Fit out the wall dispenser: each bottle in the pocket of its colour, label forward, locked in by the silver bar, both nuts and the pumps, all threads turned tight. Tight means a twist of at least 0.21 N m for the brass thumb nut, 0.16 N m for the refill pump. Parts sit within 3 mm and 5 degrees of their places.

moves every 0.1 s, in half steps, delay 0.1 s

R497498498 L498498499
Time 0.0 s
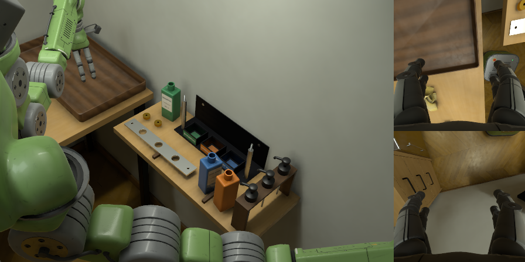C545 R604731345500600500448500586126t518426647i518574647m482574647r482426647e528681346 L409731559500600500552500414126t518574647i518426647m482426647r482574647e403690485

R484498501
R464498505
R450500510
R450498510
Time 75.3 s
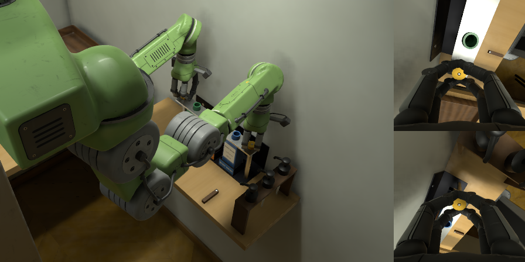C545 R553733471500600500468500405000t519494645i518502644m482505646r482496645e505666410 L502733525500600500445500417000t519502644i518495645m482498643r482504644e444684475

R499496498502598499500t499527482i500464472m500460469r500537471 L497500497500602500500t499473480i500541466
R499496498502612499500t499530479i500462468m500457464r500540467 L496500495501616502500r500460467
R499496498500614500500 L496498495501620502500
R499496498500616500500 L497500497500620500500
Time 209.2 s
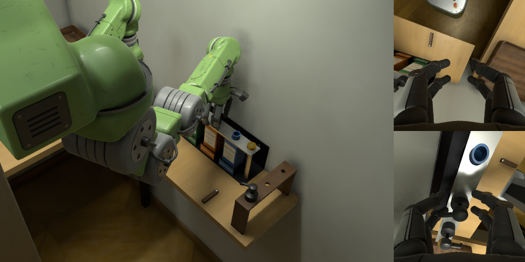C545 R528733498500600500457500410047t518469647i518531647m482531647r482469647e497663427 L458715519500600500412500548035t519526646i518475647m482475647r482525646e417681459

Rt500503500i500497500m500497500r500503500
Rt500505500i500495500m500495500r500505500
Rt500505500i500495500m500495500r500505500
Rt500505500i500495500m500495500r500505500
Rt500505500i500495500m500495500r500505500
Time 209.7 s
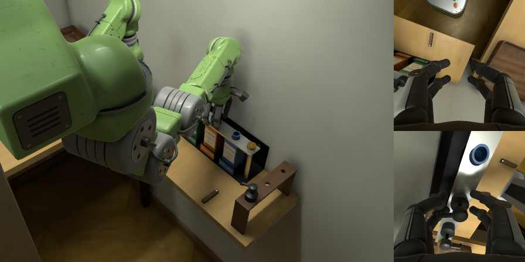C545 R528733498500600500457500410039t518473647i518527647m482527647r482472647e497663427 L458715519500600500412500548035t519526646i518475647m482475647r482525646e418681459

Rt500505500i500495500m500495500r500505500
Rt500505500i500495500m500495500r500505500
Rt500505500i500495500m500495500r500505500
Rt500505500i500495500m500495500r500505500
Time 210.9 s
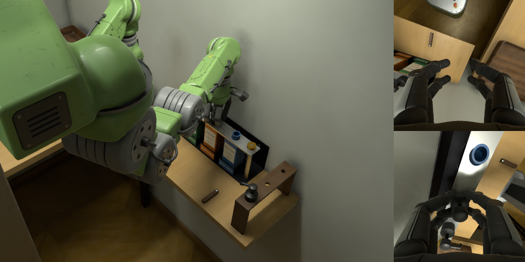C545 R528733498500600500457500410013t519486646i518515647m482515646r482486646e497663427 L458715519500600500412500548035t519526646i518475647m482475647r482525646e417681459

R500496497500506500500
R500496497500514500500i500477489m500477489
R500496497502532499500t499516493
R500496497502552499500
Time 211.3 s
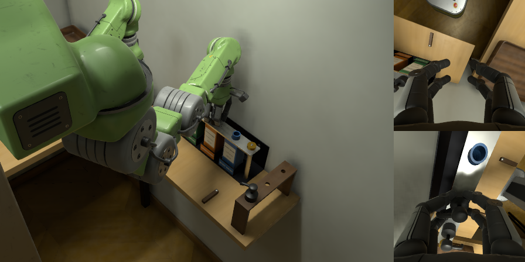C545 R528733498500600499453499412010t519487645i518513646m482514646r482487646e497663427 L458715519500600500412500548035t519526646i518475647m482475647r482525646e418681459

R500496497500576500500
R500498497500598500500
R500498497502608499500t499517492i500476488m500475488r500524488
R497498497502610499500t499519490i500472485m500472485r500527485
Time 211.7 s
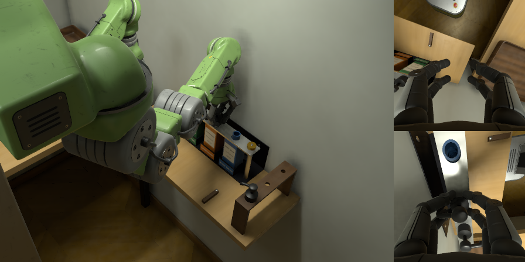C545 R528733498500600499414500449010t519488646i518513646m482514646r482487646e497665427 L458715519500600500412500548035t519526646i518475647m482475647r482525646e417681459

R497498497500610500500t499521489i500469483m500469483r500530483
R500496497501610502500t499522489i500468482m500468482r500532482
R500496497500612500500t499522488
R500496497500612500500
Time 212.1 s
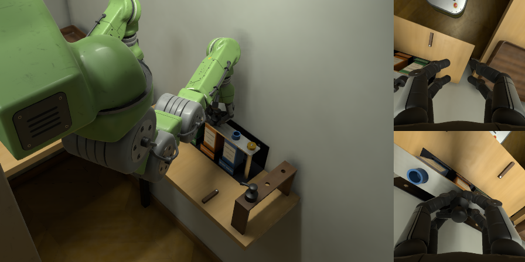C545 R527733498500600500404500527007t520489645i518512645m482513645r482487646e497668427 L458715519500600500412500548035t519526646i518475647m482475647r482525646e418681459

R500496497502610499500
R500496497502610499500
R500496497500610500500
R500496497500610500500
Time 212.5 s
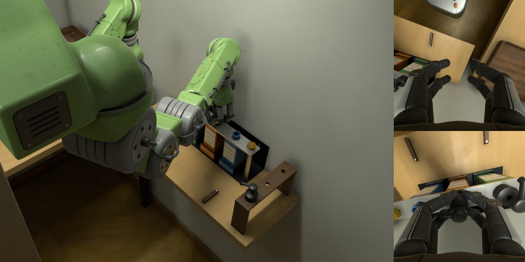C545 R528733498500600500455500589006t520490645i518512645m482513645r482487646e497670427 L458715519500600500412500548035t519526646i518475647m482475647r482525646e417681459

R500496497500612500500
R499496496500604500500
R499496496501564502500
R499496496501524502500
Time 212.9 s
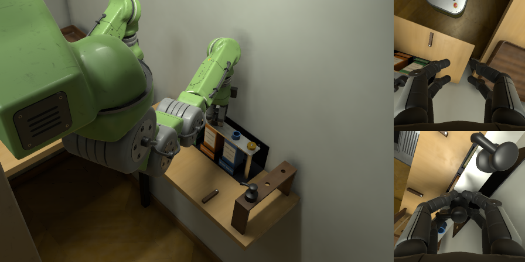C545 R528733498500600499533501595006t520490644i518512645m482513645r482487646e497671427 L458715519500600500412500548035t519526646i518475647m482475647r482525646e417681459

Rt498517491i500472484m500472484r500529484
Rt498518490i500471483m500470483r500531483
Rt498520490i500469482m500468482r500532482
Rt498520489r500532481
hold
R499494496
hold
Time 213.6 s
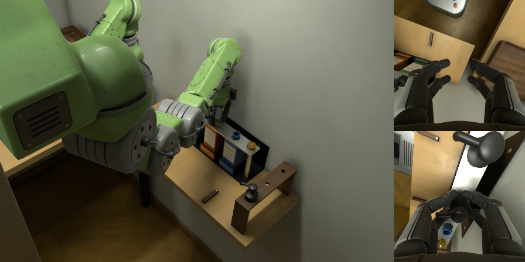C545 R528733498500600500542500591006t520491645i518512645m482513645r482487646e497671427 L458715519500600500412500548035t519526646i518475647m482475647r482525646e417681459

Rt498517491i500472484m500472484r500529484
Rt498513494i500478489m500478489r500523489
hold
Rt499510495i500482491m500481491r500520491
Rt499498499i500496497m500495497r500506497
Rt499484501i500513500m500512500r500489500
Rt499480501i500518501m500517501r500483500
Rt499480501i500520501m500519501r500481500
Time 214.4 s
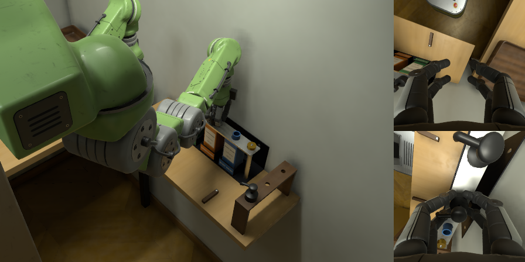C545 R528733498500600500542500591012t520486645i518514645m482515645r482485646e497671427 L458715519500600500412500548035t519526646i518475647m482475647r482525646e417681459

Rt499490501i500512501m500512501r500488501
Rt499498500i500504500m500504500r500496500
hold
R499496496500496500500m500499500r500501500
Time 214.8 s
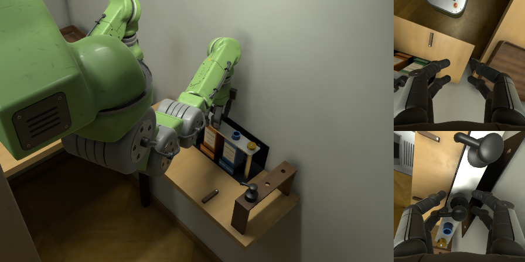C545 R527733498500600500542500591048t519468647i518532646m482532646r482468646e497671427 L458715519500600500412500548035t519526646i518475647m482475647r482525646e418681459

R496490493502488499500
R496488490502460499500
R498492491500420500500
R499496496500392500500
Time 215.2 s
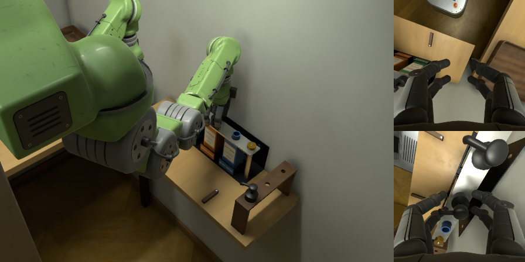C545 R527731497500600500529500596047t518469646i518531646m482531646r482469646e497672426 L458715519500600500412500548035t519526646i518475647m482475647r482525646e418681459

R500500497499382498500
R500500497499382498500
R500498497500382500500e503480503
R500498497500380500500
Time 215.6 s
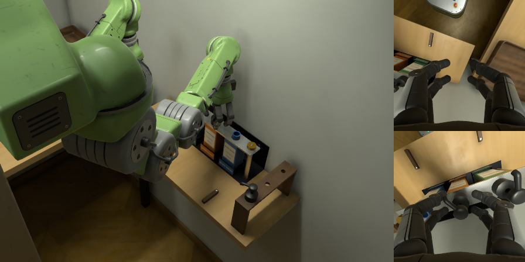C545 R527731497500600500449500586047t518469646i518531646m482531646r482469646e497671426 L458715519500600500412500548035t519526646i518475647m482475647r482525646e418681459

R499498496500380500500
R499498496500382500500
R500498497500382500500
R500498497500382500500
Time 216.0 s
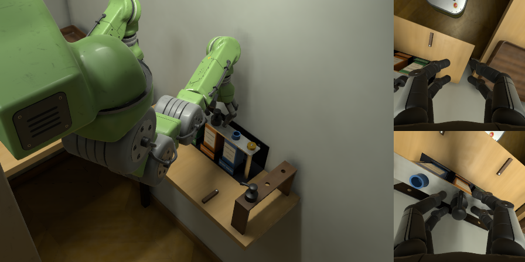C545 R527731497500600500401500515047t518469646i518531646m482531646r482469646e497667426 L458715519500600500412500548035t519526646i518475647m482475647r482525646e417681459

R500498497500380500500
R499498496500380500500
R499498496500382500500
R499500498500404500500
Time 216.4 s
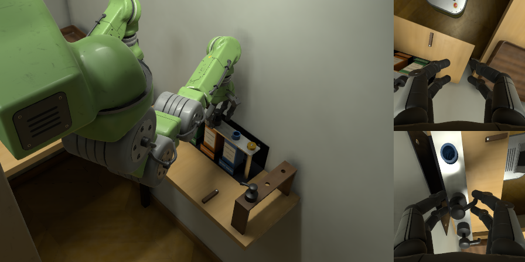C545 R527731497500600500426500433047t518469646i518531646m482531646r482469646e497665426 L458715519500600500412500548035t519526646i518475647m482475647r482525646e418681459

R500504503500442500500
R501504504500474500500
hold
R500500497
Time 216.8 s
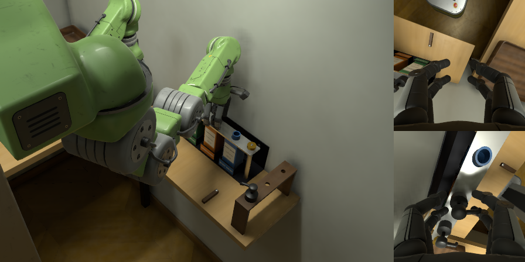C545 R527732498500600499466499406047t518469646i518531646m482531646r482469646e497663427 L458715519500600500412500548035t519526646i518475647m482475647r482525646e418681459

hold
hold
hold
R500498497
R500500497
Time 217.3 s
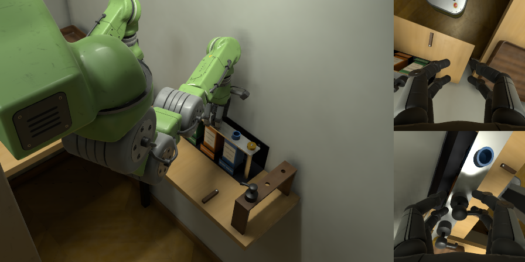C545 R527732498500600499466499406047t518469646i518531646m482531646r482469646e497663427 L458715519500600500412500548035t519526646i518475647m482475647r482525646e418681459

hold
R500500497
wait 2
Rt500502500i500498500m500498500r500502500
Rt500504500i500496500m500495500r500505500
Rt500504500i500496500
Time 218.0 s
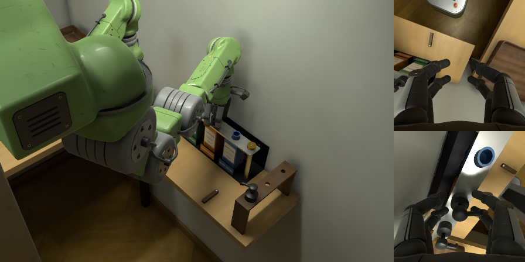C545 R528733498500600499466499406046t518469646i518531646m482531646r482469646e497663427 L458715519500600500412500548035t519526646i518475647m482475647r482525646e417681459

Rt500504500i500496500m500496500r500505500
Rt500504500i500496500m500496500r500505500
Rt500504500i500496500m500496500
Rt500504500i500496500m500496500r500504500
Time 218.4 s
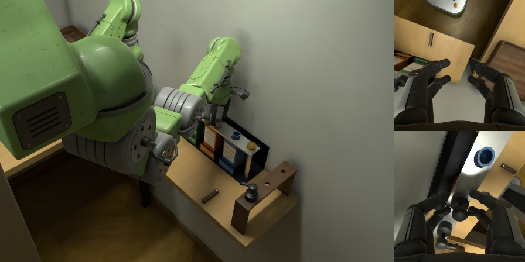C545 R528733498500600499466499406036t518474646i518527646m482526646r482475646e497663427 L458715519500600500412500548035t519526646i518475647m482475647r482525646e417681459

Rt500504500i500496500m500496500r500504500
Rt500504500i500496500m500496500r500504500
Rt500504500i500496500m500496500r500504500
Rt500504500i500496500m500496500r500504500
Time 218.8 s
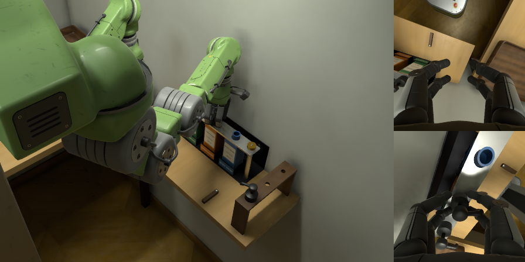C545 R528733498500600499466499406027t518479646i518522646m482521646r482479646e497663427 L458715519500600500412500548035t519526646i518475647m482475647r482525646e417681459

Rt500504500i500496500m500496500r500504500
Rt500504500i500496500m500496500r500504500
Rt500504500i500496500m500496500r500504500
Rt500504500i500496500m500501500r500504500
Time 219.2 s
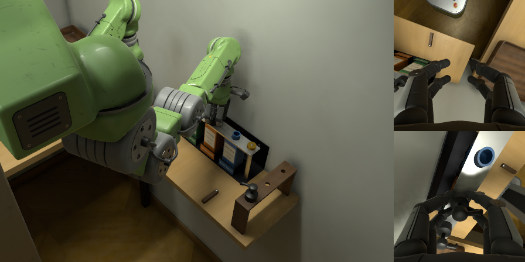C545 R528733498500600499466499406017t518484646i518517646m482517647r482484646e497663427 L458715519500600500412500548035t519526646i518475647m482475647r482525646e417681459

Rt500501500i500499500m500498500r500501500
Rt500509496i500486494m500485494r500514494
Rt500517491i500474487m500472486r500525487
Ri500475488m500475488r500524488
R500496497502506499500
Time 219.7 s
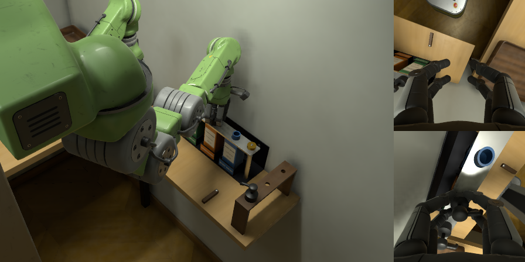C545 R527733498500600499466499406011t519487645i518514645m482514645r482487646e497663427 L458715519500600500412500548035t519526646i518475647m482475647r482525646e418681459

R500496497502516499500m500477489r500523488
R500496497500546500500t499517492i500475488m500475487r500525487
R500496497500572500500t499519491i500472486m500472485r500528485
R500496497500566500500t499521489i500470483m500469482r500531482
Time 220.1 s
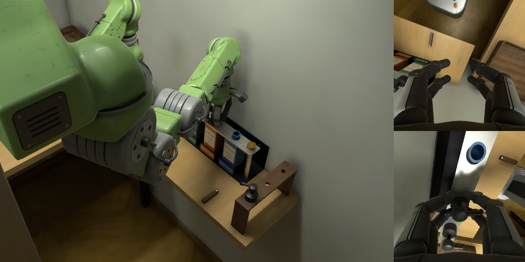C545 R528733498500600499445500416011t519487645i518514645m482514645r482488645e497664427 L458715519500600500412500548035t519526646i518475647m482475647r482525646e417681459

R500496497500546500500
R500496497502526499500
Rr500530483
hold
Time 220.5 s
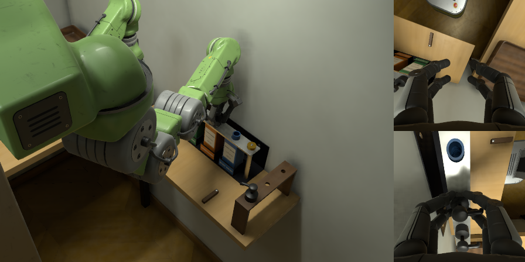C545 R528733498501600500424500435010t519487645i518513645m482514645r482488645e497665427 L458715519500600500412500548035t519526646i518475647m482475647r482525646e417681459

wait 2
Rt500517492i500477488m500475488r500523488
Rt500506498i500492497m500491497r500508497
Rt500499500i500501500m500501500r500499500
Rt500499500i500501500r500499500
Rt500498500i500501500m500501500r500498500
Rt500498500i500502500m500501500r500498500
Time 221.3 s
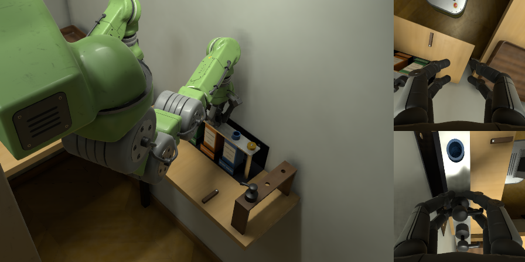C545 R528733498501600500424500435014t519485646i518515646m482517646r482487646e497665427 L458715519500600500412500548035t519526646i518475647m482475647r482525646e418681459

Rt500494500i500506500m500504500r500493500
Rt500488500i500514500m500512500r500485500
Rt500487500i500518500m500515500r500482500
Ri500511500m500510500r500488500
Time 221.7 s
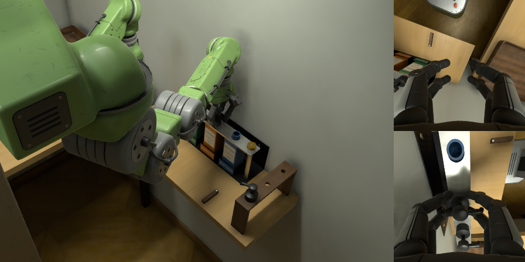C545 R528733498501600500423500436026t519479646i518521646m482521646r482480646e497665427 L458715519500600500412500548035t519526646i518475647m482475647r482525646e418681459

Ri500504500
Rr500499500
R499496496
R499476496e503484503
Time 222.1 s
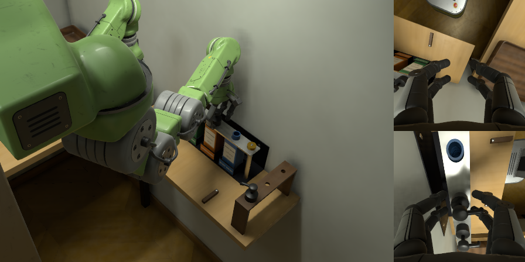C545 R528733498501600500423500436046t519470646i518531646m482531646r482469646e497665427 L458715519500600500412500548035t519526646i518475647m482475647r482525646e417681459

R500456494
R504442483501506502500
R508440466500514503500t500499501
R518450436498530501500r500500501
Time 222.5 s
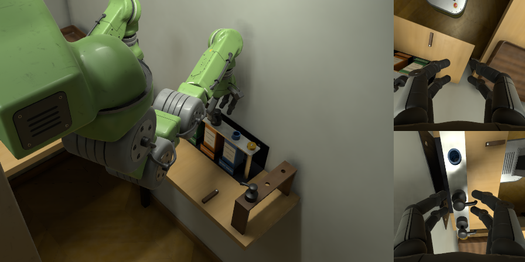C545 R528723496500600501421500438046t519470646i518531646m482531646r482469646e497663425 L458715519500600500412500548035t519526646i518475647m482475647r482525646e417681459

R529464406499544498500
R534480385500552500500
R536492378498556501500r500501500
R536502378498558501500
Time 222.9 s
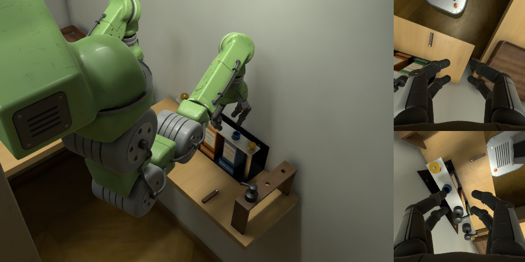C545 R534717476500600501406501467047t519469647i518531646m482531646r482468647e496667412 L458715519500600500412500548035t519526646i518475647m482475647r482525646e418681459

R536510380497558500500
R535514382496556501500
R536516383497556503500e487516434
R536520383498556501500
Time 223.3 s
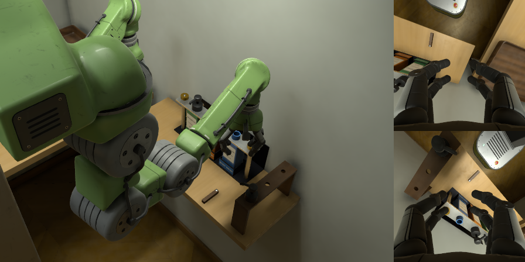C545 R542718451500600501400500508046t519469647i518531646m482531646r482469647e494673395 L458715519500600500412500548035t519526646i518475647m482475647r482525646e418681459

R533522386497554500500
R526518408497544500500
R520514435497532500500
R509508465
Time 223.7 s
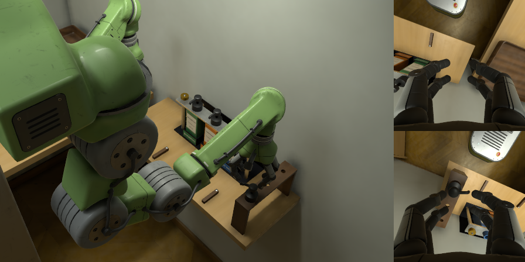C545 R548722430500600501409499542046t519469647i518531646m482531646r482469647e490677383 L458715519500600500412500548035t519526646i518475647m482475647r482525646e418681459

R502502487499506498500
hold
hold
hold
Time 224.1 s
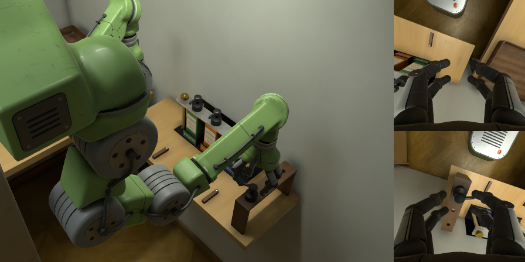C545 R550723428500600500411500547046t519469647i518531646m482531646r482469647e490678382 L458715519500600500412500548035t519526646i518475647m482475647r482525646e418681459

hold
hold
R497500500
hold
hold
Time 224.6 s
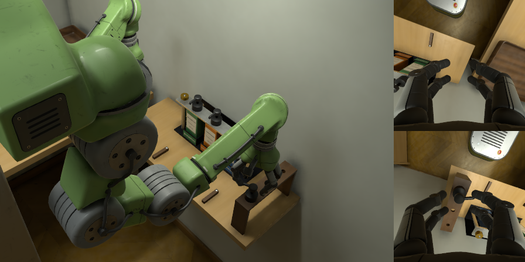C545 R549723428500600500411500546046t519469647i518531646m482531646r482469647e490678382 L458715519500600500412500548035t519526646i518475647m482475647r482525646e418681459

hold
R499522498500498500500t500504500i500496501m500496501r500504500
R499542498t500507498i500491499m500491498r500510498
R499550498t500503499i500499500m500499500r500502500
R499544498t500504499i500495499m500495499r500505499
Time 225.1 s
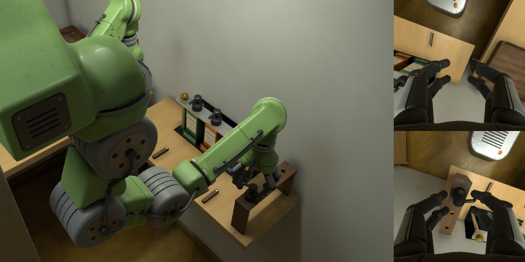C545 R549728428500600500411500546040t519472647i518528646m482528647r482472646e489680381 L458715519500600500412500548035t519526646i518475647m482475647r482525646e418681459

R499538498502498499500t500499501i500501501m500502501r500498501
R497532497
R497518497
R499504498
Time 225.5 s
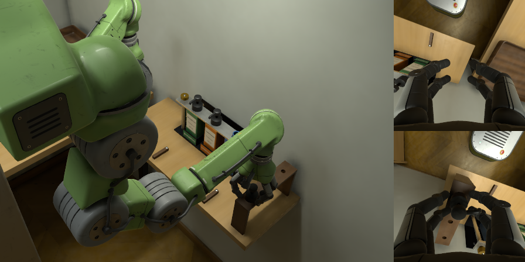C545 R549737428500600500411500545037t519474647i518526647m482526646r482474646e489684381 L458715519500600500412500548035t519526646i518475647m482475647r482525646e418681459

hold
Ri500501500
Rt500503500i500497500m500497500r500503500
Rt500505500i500495500m500495500r500505500
R502500499t500505500r500505500
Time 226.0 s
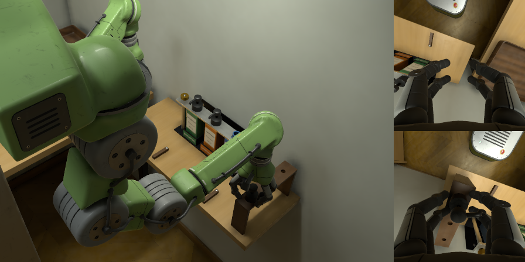C545 R549737428500600500411500545037t519474647i518526647m482526647r482474647e489685381 L458715519500600500412500548035t519526646i518475647m482475647r482525646e418681459

Rt500505500i500495500m500495500r500505500
Rt500505500i500495500m500495500r500505500
Rt500505500i500495500m500495500r500505500
Rt500505500i500495500m500495500r500505500
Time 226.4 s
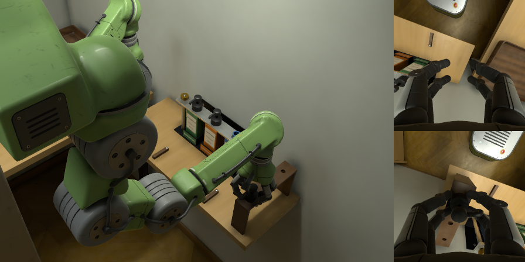C545 R549737428500600500411500545025t519480647i518521647m482521647r482479647e489685381 L458715519500600500412500548035t519526646i518475647m482475647r482525646e418681459

Rt500505500i500495500m500495500r500505500
Rt500505500i500495500m500495500r500505500
Rt500501500i500495500m500499500r500505500
Rt500505497i500493497m500493497r500507497
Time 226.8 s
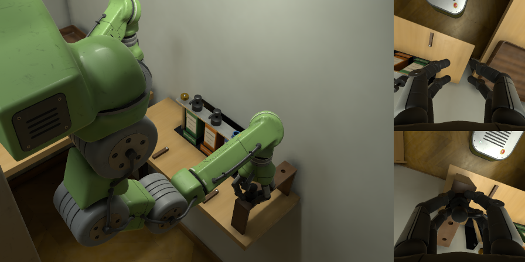C545 R550737428500600500411500545016t519485647i518517647m482516647r482484647e489685381 L458715519500600500412500548035t519526646i518475647m482475647r482525646e418681459

Rt500514494i500480491m500480491r500520491
Rt500523488i500469482m500468482r500531482
Rt499524488i500467481m500466481r500533481
R499494498m500468482
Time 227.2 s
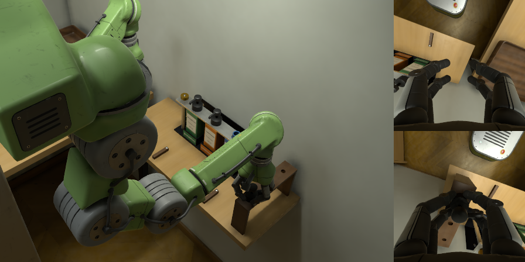C545 R549737428500600500411500545010t519488646i518514646m482513646r482487646e489685381 L458715519500600500412500548035t519526646i518475647m482475647r482525646e418681459

R497478497
R497460497
R499448498
R499440498
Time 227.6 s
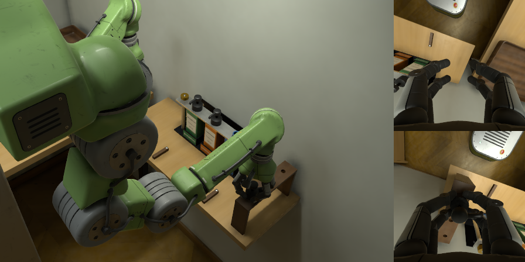C545 R549733428501600500411500545009t520489645i518514645m482513645r482487646e489683381 L458715519500600500412500548035t519526646i518475647m482475647r482525646e418681459

R499422498
R499406498
R497410500
R497426505498496501500
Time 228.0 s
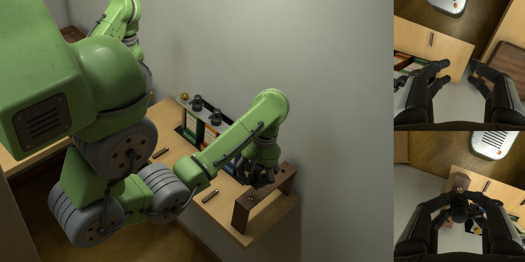C545 R549717428501600500411501545009t520489645i518514645m482513645r482488646e490676382 L458715519500600500412500548035t519526646i518475647m482475647r482525646e418681459

R496444525498484501500
R493456549500468500500
R489464576500450500500
R488466596500438500500
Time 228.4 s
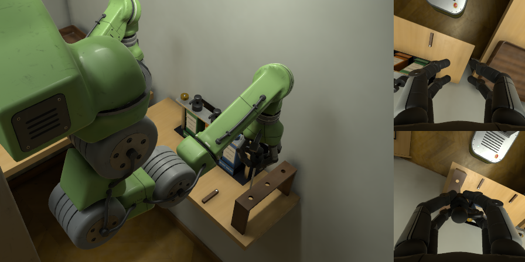C545 R549704433501600500406501534009t520489645i518514645m482513645r482488646e493666386 L458715519500600500412500548035t519526646i518475647m482475647r482525646e418681459

R486466605500432500500
R485470607500430500500
R485474607503428500500
R485478604503430500500
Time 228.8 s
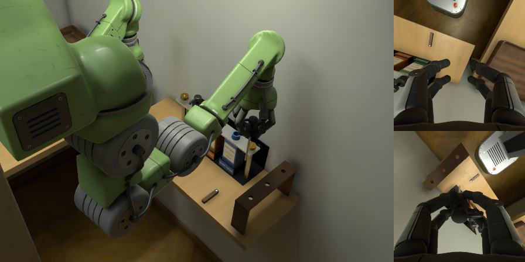C545 R546697455500600499401500485009t520489645i518514645m482513645r482488646e498657399 L458715519500600500412500548035t519526646i518475647m482475647r482525646e418681459

R485486593503438500500
R488492577503448500500
R491498556502462499500
R495504539503472497500
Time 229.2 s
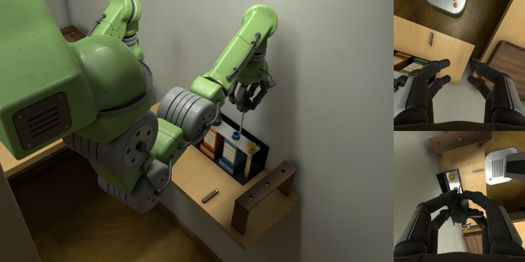C545 R543694476499600499418499443009t520489645i518514645m482513645r482488646e502650413 L458715519500600500412500548035t519526646i518475647m482475647r482525646e418681459

R497510521504484499500
R499514508503492500500
R500518500
R500518497
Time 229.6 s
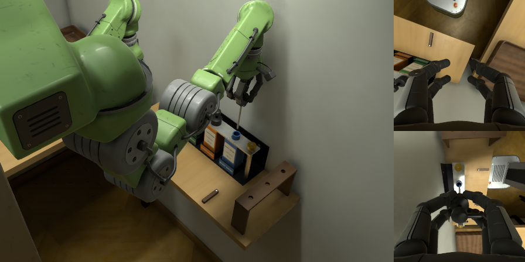C545 R542696482500600500427500432009t520489645i518514645m482513645r482488646e503650418 L458715519500600500412500548035t519526646i518475647m482475647r482525646e417681459

hold
hold
hold
R500516497502490499500
